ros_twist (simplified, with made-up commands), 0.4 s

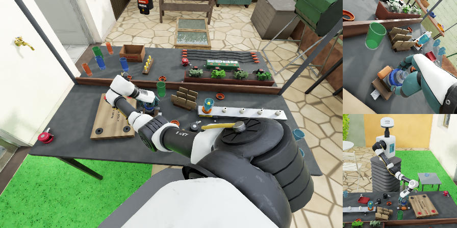R 519 -319 885, -1 0 -100, -46 -89 0, 47, tips 16 15 124, 24 77 125, 6 77 126, -10 41 63, -21 39 57. Base. Head -43 54. Camera 48 -53 1530, 43 -40 -81, -68 -73 0

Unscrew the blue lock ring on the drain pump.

twist: {linear: {x: -0.001, y: 0.001, z: 0.001}, angular: {x: 0.01, y: -0.01, z: 1.86}}
gripper: {position: 0.032}
thumb: {thumb_x: 0.000, thumb_y: 0.000, thumb_z: 0.000}
index: {index_x: 0.000, index_y: 0.000, index_z: 0.000}
middle: {middle_x: 0.000, middle_y: -0.003, middle_z: -0.001}
ring: {ring_x: -0.001, ring_y: 0.000, ring_z: -0.006}
little: {little_x: -0.001, little_y: 0.001, little_z: -0.005}
cmd_vel: {linear: {x: 0.000, y: 0.000}, angular: {z: 0.000}}
head: {pan: 0.00, tilt: 0.00}
